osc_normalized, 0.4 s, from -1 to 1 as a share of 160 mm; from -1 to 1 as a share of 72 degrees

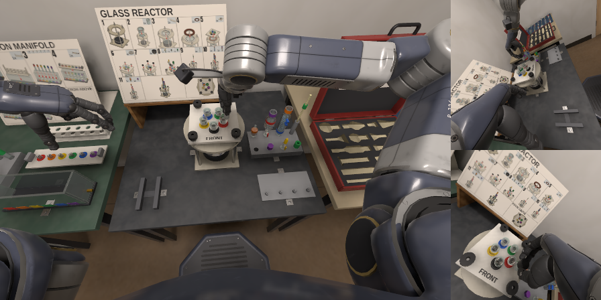R 475 -38 249, 0 0 -100, 100 3 0, 16, tips 15 30 124, 24 60 125, 7 62 125, -10 42 56, -22 42 51. L 369 296 294, 0 0 -100, -44 90 0, 96, tips 15 11 123, 24 -105 124, 6 -105 125, -10 -40 66, -22 -39 59. Base. Camera 102 -4 608, 53 -5 -84, -8 -100 0

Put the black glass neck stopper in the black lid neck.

[-0.014, 0.224, -0.068, -0.002, 0.000, -0.017, 0.98, 0.000, 0.000, 0.000, 0.000, 0.000, 0.000, 0.000, 0.000, 0.000, 0.000, 0.000, 0.000, 0.000, 0.000, 0.000, -0.001, 0.003, -0.001, 0.000, 0.000, 0.000, -1.00, 0.000, 0.000, 0.000, 0.000, 0.000, 0.000, 0.000, 0.000, 0.000, 0.000, 0.000, 0.000, 0.000, 0.000, 0.000, 0.000, 0.000, 0.000]
